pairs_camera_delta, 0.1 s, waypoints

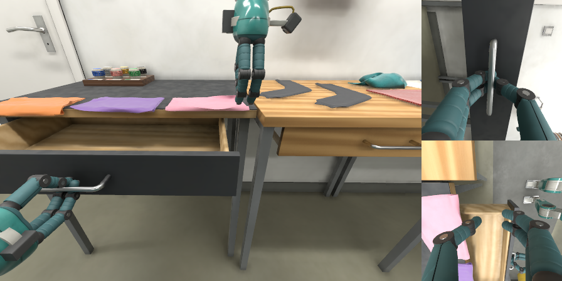R 65 -98 340, -1 87 49, 4 49 -87, 35, tips 0 -27 146, 12 26 147, -12 26 147. L -275 85 319, 0 -41 91, 0 -91 -41, 0, tips 0 4 143, 12 0 145, -12 -1 144. Base. Head 0 29. Camera 943, 0 -88 -48

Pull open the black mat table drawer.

R: position x=+0 y=+1 z=+0 rotation rx=+0.5 ry=+0.2 rz=+0.7 grip=+1 thumb thumb_x=+0 thumb_y=+0 thumb_z=+0 index index_x=+0 index_y=+0 index_z=+0 middle middle_x=+0 middle_y=+0 middle_z=+0 | L: position x=+2 y=+9 z=-14 rotation rx=-0.1 ry=+0.0 rz=+0.0 thumb thumb_x=+0 thumb_y=-23 thumb_z=-15 index index_x=+0 index_y=+18 index_z=-11 middle middle_x=+0 middle_y=+15 middle_z=-8 | base forward=+0 left=+0 turn_left=+0.0 | head pan=-0.1 tilt=+0.0
